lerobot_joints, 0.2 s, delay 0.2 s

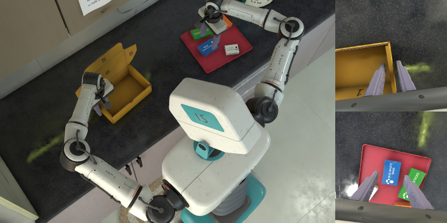R joints 118 69 -122 92 -80 85 -61, 454 -441 78, 0 1 -100, 99 -17 0, 69. L joints 104 17 -113 74 -72 76 -128, 541 95 49, 0 0 -100, 0 100 0, 30. Torso joints 317. Base. Camera -130 371 1619, 28 -27 -92, -70 -71 0
{"right_j1.pos": 118.1, "right_j2.pos": 69.1, "right_j3.pos": -121.6, "right_j4.pos": 91.9, "right_j5.pos": -80.1, "right_j6.pos": 84.6, "right_j7.pos": -60.7, "right_grip.pos": 54, "left_j1.pos": 103.7, "left_j2.pos": 16.9, "left_j3.pos": -113.3, "left_j4.pos": 73.9, "left_j5.pos": -71.7, "left_j6.pos": 75.6, "left_j7.pos": -128.1, "left_grip.pos": 23, "t1.pos": 316.7, "forward.pos": 0.0, "left.pos": 0.0, "turn_left.pos": 0.0}

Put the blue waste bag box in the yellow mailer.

{"right_j1.pos": 119.5, "right_j2.pos": 68.7, "right_j3.pos": -124.3, "right_j4.pos": 91.4, "right_j5.pos": -79.8, "right_j6.pos": 83.4, "right_j7.pos": -61.3, "right_grip.pos": 54, "left_j1.pos": 103.7, "left_j2.pos": 16.9, "left_j3.pos": -113.3, "left_j4.pos": 73.9, "left_j5.pos": -71.6, "left_j6.pos": 75.6, "left_j7.pos": -128.1, "left_grip.pos": 23, "t1.pos": 316.4, "forward.pos": 0.0, "left.pos": 0.1, "turn_left.pos": 0.0}
